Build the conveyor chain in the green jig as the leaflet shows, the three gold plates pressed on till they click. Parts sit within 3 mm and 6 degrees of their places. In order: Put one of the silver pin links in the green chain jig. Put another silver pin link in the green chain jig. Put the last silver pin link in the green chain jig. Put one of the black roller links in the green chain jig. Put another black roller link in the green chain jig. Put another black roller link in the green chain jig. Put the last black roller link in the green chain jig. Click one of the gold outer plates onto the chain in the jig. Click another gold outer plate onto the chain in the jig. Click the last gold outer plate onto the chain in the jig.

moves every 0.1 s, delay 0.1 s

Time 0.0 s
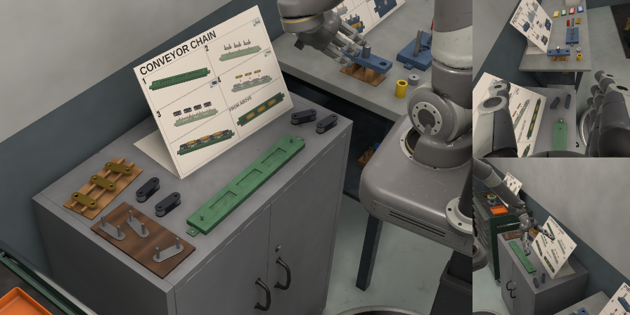C542 R552729614528564572581524447152t500408676i530590678m500590678r470590678e593616528

hold
Ri500503499r500503499
Ri500513494r500513494
Ri500520490r500520490
Ri500528482r500528482
Ri500522485r500522485
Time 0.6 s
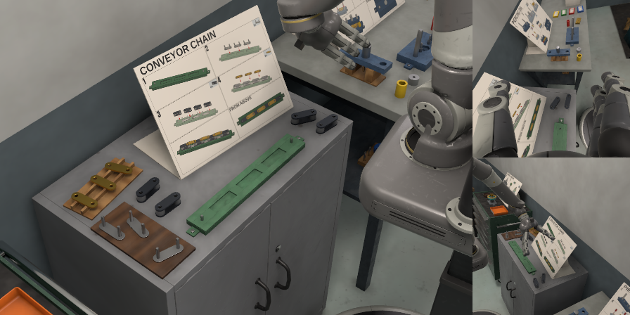C542 R552729614528564572581524447152t500408676i530605672m500590678r470605672e593616528

Ri500515489r500515489
Ri500508494r500508494
hold
Rt500496498i500499500m500498500r500499500
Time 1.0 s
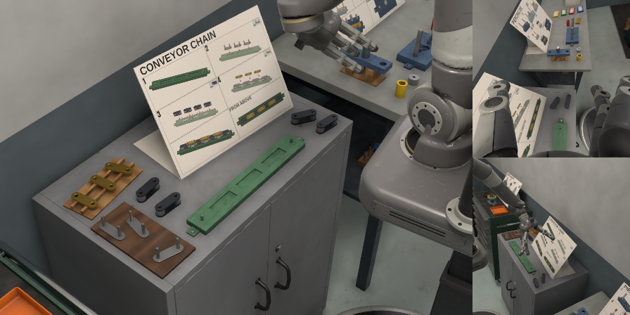C542 R552729614528564572581524447152t500407676i530624657m500590678r470624657e593616528

Rt500495496i500492507r500492507
Rt500501500i500484512m500487504r500484512
Rt500506502i500492506m500486504r500492506
Rt500510503i500483511m500487503r500482512
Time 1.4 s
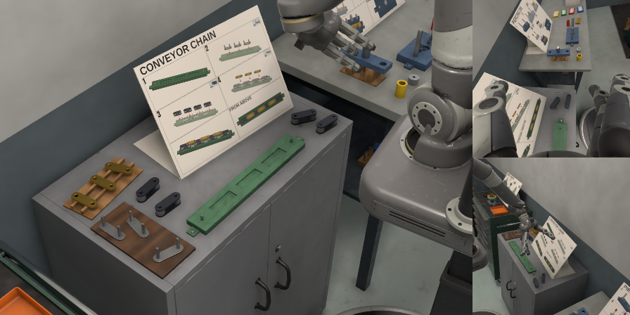C542 R552729614528564572581524447152t500405674i530613667m500584680r470613667e593616528

Rt500508503i500482510m500491501r500481510
Rt500507502i500483509m500493500r500481510
Rt500508502i500488506m500493500r500480509
Ri500491503m500493500r500480507
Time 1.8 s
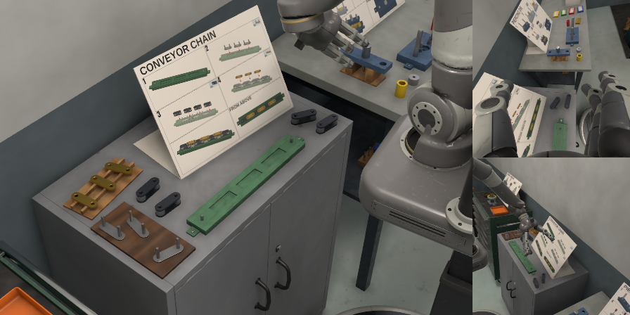C542 R552729614528564572581524447133t500414677i530595677m500571682r470593678e593616528

Rt500507501i500492503m500493500r500480507
Rt500506501i500494502m500493500r500479505
Rt500506501i500493501m500493499r500479504
Rt500506501m500494499r500479503
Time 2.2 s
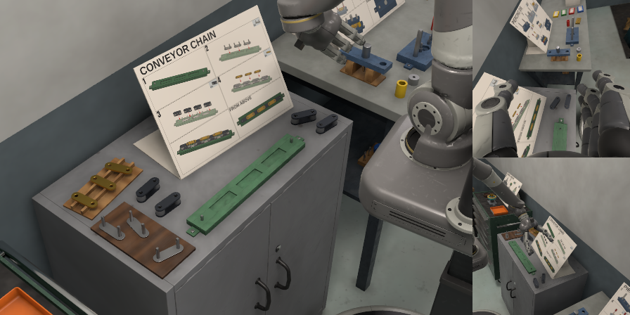C542 R552729614528564572581524447117t500422679i530586680m500562682r470569686e593616528

Rt500507500i500495501m500494499r500479502
Rt500507500i500493501m500494499r500479501 B495500500
Rt500507499i500492501m500494498r500479500 B482500500
Rt500507499m500495498r500479498 B467500499
